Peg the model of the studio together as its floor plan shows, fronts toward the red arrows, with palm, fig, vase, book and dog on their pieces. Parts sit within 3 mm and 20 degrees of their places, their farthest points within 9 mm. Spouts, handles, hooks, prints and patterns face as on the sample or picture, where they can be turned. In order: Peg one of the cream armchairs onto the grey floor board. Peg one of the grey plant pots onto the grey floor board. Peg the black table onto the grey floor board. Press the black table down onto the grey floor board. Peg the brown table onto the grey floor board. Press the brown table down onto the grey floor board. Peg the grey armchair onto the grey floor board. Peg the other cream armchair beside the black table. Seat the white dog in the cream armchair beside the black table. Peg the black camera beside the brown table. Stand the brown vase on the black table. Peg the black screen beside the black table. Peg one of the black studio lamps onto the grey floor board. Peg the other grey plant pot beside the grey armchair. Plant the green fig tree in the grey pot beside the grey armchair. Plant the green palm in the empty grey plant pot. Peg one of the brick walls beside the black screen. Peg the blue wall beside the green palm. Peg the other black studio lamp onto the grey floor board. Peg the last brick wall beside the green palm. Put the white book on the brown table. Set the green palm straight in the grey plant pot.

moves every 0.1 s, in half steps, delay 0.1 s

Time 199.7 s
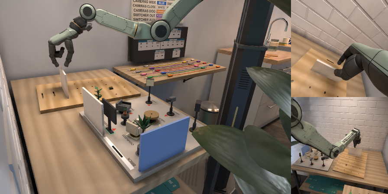C523 R405557473494600497410493457009t520537648i521576650m508552590r487548580e517518507

R500514500
R501530498
R501536498
R500530500t500503499i500497499m500500498r500500499
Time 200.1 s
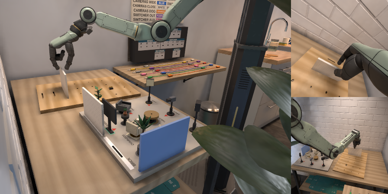C523 R405563472494600497410493457009t520537648i521576650m508552590r487548580e517519507

R500522500t500500501i499500500m500500499r500500499
R500516500t500503501i500497501m501500500r501500500
Rm500500501r500500501
Rt500504500i501496500
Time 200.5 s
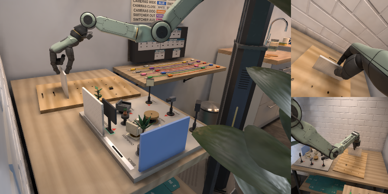C523 R405566472494600497410493457005t520539649i521574651m508552589r487548580e518519507

Rt500505499i501496499r499500500
Rt500509498i501493498m500500497r500500497
Rt500503500i500497500m501500500r500500499
Rt500503501i500498501m500500501r500500501
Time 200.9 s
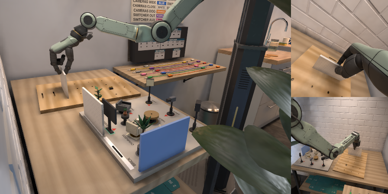C523 R405566472494600497410493457000t520545648i522569649m508553588r487548578e518519507

Rt500499500i500501500m500500501r500500501
Rt501505498i501496498m500500498r500500499
Rt501509496i501491496m500499496r500500496
Rm500500496
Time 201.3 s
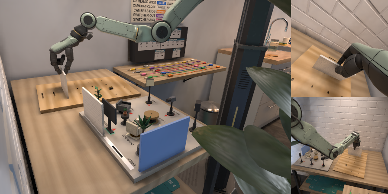C523 R405566472494600497410493457000t520546648i522568649m508552587r487548578e518519507

R502496501i501491497m500500496r500500496
R502478501m500500496r500500497
R501454498m500500496r500500497
R506428490m500500496r500501497
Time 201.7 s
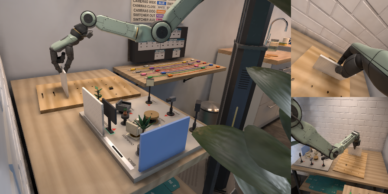C523 R405559472494600497410493458000t520546648i522567649m508552582r487548573e517519507

R516414477m500500496r500501497
R530416460500498500500
R542424444t501509498m500500497r500501497
R553444429501498498500
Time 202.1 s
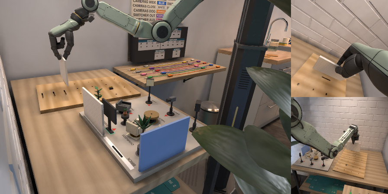C523 R411544464493600497410492457000t520546648i522567649m508553578r486550570e518519503

R558460421m500501498r500501498
R563470417499498497500t501509497m500501498r500501498
R563472417
R562474419500498500500
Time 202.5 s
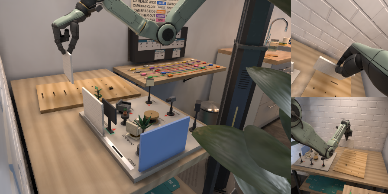C523 R424536447494600497410493456000t519546648i522567649m508554576r486551567e524521495

R562474419500496500500
R562474419
R562474419
R562474419500498500500
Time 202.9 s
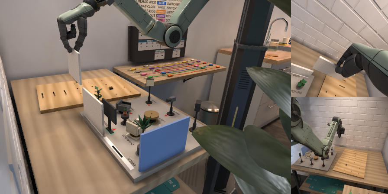C523 R438531429493600497411493455000t519546648i522567649m508554576r486551567e529522486

R562474419501496498500
R563472417
R562472419498498499500
R562472419498498499500
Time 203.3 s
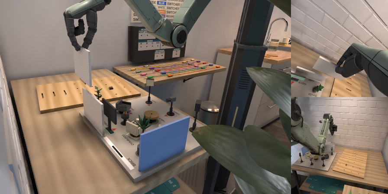C523 R452525411494600497412493453000t519546648i522567649m508554576r486551567e533520476

R562474419500496500500
R562474419
R562474419
R562474419498498499500
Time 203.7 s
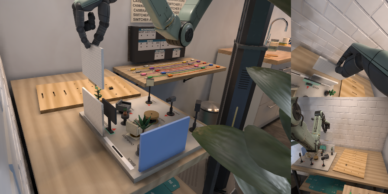C523 R466519393494600497413493452000t519546648i522567649m508554576r486551567e538516466

R562476419498496499500
R562488419
R560502422500498500500
R550532434
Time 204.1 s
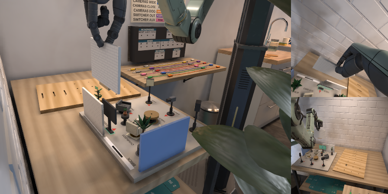C523 R479517375494600497414493450000t519546648i522567649m508554576r486551567e543512456

R538558450500498500500
R523584470
R510598487497498501500
R504606498
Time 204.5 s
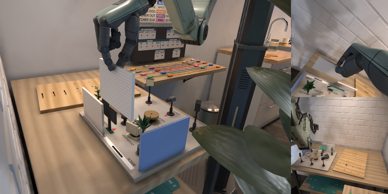C523 R485534367494600497414493449000t519546648i522567649m508554576r486551567e549515457

R500606500
R499602502
R501594503
R499572502
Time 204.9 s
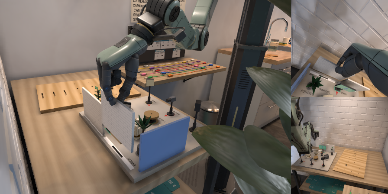C523 R485556367494600496414493449000t519546648i522567649m508554576r486551567e552521462

R499546502
R499522502
R501510503
R499502502500498500500
